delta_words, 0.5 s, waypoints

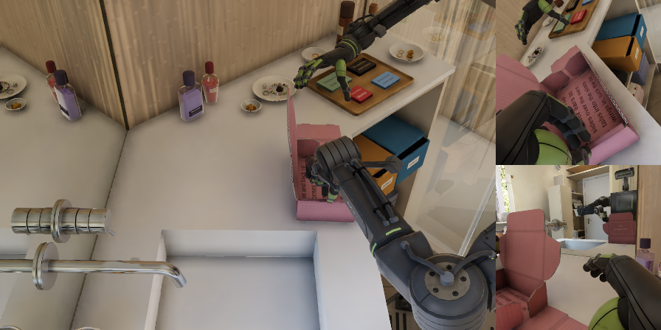R 198 773 1104, -13 59 -79, -87 -45 -20, 96, tips 16 -22 117, 21 117 118, 4 117 119, -12 117 115, -28 114 95. L 169 785 752, 0 100 0, -4 0 -100, 2, tips 15 -39 123, 23 -57 125, 6 -57 124, -10 -40 65, -21 -39 59. Base. Camera 1715, 0 68 73, 100 0 0

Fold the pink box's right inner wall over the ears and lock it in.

R right 0t499500500i500499500m500501499r500500500l500500500 L left 1 down 4 tipaway 0 close 2t500496499i500503499m500504499r500500499l500500499 B500500500
